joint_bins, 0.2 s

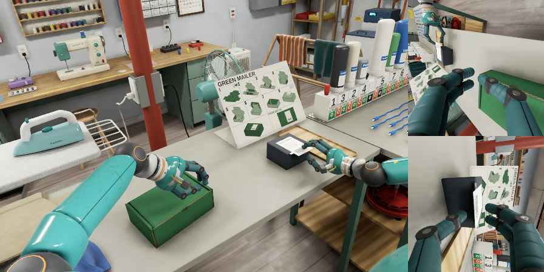R joints 65 76 -61 108 -24 -38 107, 670 -274 79, 97 18 -18, 17 4 98, 30, tips 0 -24 145, 12 23 147, -12 23 147. L joints 100 82 -70 96 128 -54 -46, 578 171 174, 21 -68 -70, -20 67 -71, 5, tips 0 12 145, 12 -11 147, -12 -11 147. Torso joints 397. Base. Camera -20 340 674, 83 -27 -49, -36 -93 -9

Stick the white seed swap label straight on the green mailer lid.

131 124 128 121 129 131 126 62 128 128 128 128 128 128 128 128 128 128 128 128 128 128 128 128 11 128 128 128 128 128 128 128 128 128 128 128 128 128
